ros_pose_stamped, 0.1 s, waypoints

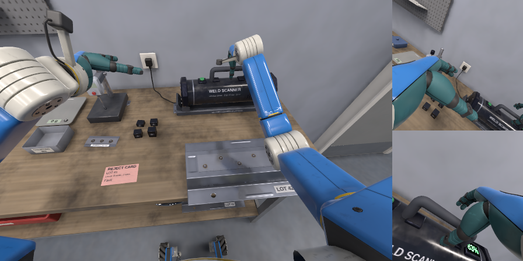R 795 -235 1125, 39 -7 -92, 91 -14 40, 83, tips 15 -3 125, 21 96 125, 4 95 125. L 536 133 1272, 61 -69 -39, -72 -68 9, 96, tips 15 12 123, 21 -106 124, 4 -106 125. Base. Head -6 48. Camera 133 -8 1457, 66 -7 -75, -10 -99 0
right_pose: {position: {x: 0.7951, y: -0.2350, z: 1.1250}, orientation: {x: 0.745, y: 0.636, z: 0.130, w: 0.156}}
right_gripper: {position: 0.0834}
right_thumb: {thumb_x: 0.0151, thumb_y: -0.0031, thumb_z: 0.1245}
right_index: {index_x: 0.0212, index_y: 0.0956, index_z: 0.1252}
right_middle: {middle_x: 0.0042, middle_y: 0.0950, middle_z: 0.1254}
left_pose: {position: {x: 0.5364, y: 0.1325, z: 1.2718}, orientation: {x: 0.774, y: -0.307, z: 0.493, w: 0.252}}
left_gripper: {position: 0.0960}
left_thumb: {thumb_x: 0.0151, thumb_y: 0.0119, thumb_z: 0.1231}
left_index: {index_x: 0.0212, index_y: -0.1056, index_z: 0.1243}
left_middle: {middle_x: 0.0041, middle_y: -0.1062, middle_z: 0.1253}
base: {forward: 0.0000, left: 0.0000, turn_left: 0.000}
head: {pan: -0.104, tilt: 0.838}

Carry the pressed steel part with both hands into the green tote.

right_pose: {position: {x: 0.7747, y: -0.2325, z: 1.1515}, orientation: {x: 0.745, y: 0.636, z: 0.129, w: 0.155}}
right_gripper: {position: 0.0829}
right_thumb: {thumb_x: 0.0152, thumb_y: -0.0025, thumb_z: 0.1247}
right_index: {index_x: 0.0213, index_y: 0.0951, index_z: 0.1252}
right_middle: {middle_x: 0.0041, middle_y: 0.0961, middle_z: 0.1251}
left_pose: {position: {x: 0.5365, y: 0.1330, z: 1.2726}, orientation: {x: 0.773, y: -0.307, z: 0.494, w: 0.252}}
head: {pan: -0.119, tilt: 0.833}
